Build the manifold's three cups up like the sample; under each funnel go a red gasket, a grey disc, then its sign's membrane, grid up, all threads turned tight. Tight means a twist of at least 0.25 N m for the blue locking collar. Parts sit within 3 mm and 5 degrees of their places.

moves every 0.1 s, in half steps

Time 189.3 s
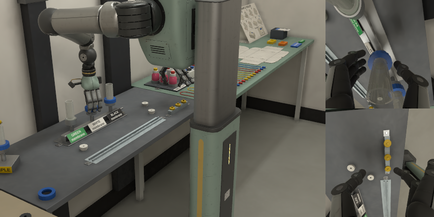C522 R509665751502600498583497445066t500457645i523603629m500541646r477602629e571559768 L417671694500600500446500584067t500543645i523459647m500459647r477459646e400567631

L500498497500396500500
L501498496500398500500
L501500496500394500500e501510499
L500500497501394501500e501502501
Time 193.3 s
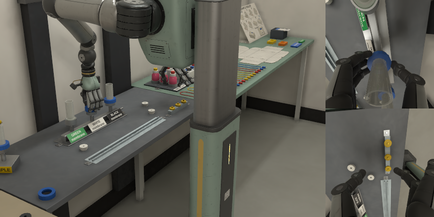C522 R509665751502600498583497445066t500457645i523603629m500541646r477602629e571559768 L417672694500600500442500581051t500534645i523474646m500465647r477472646e404552638

L504496496500604500500e503498503
L504498496499604501500e500502500
Re494498503 L504498496499606501500e501502504
L503496494500606500500e500498500
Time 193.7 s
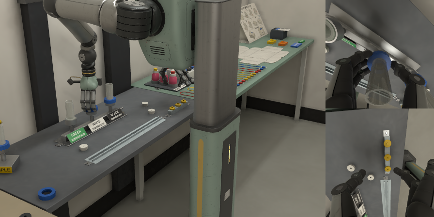C522 R509664751502600498583498445066t500457645i523603629m500541646r477602629e572560768 L417672695500600500518500598051t500534645i523474646m500465647r477472646e404551638

L503498494500606500500e497504497
L503496494500604500500e499502499
L500498494500606500500e501498501
Re496498504 L500498494499606501500e500504503
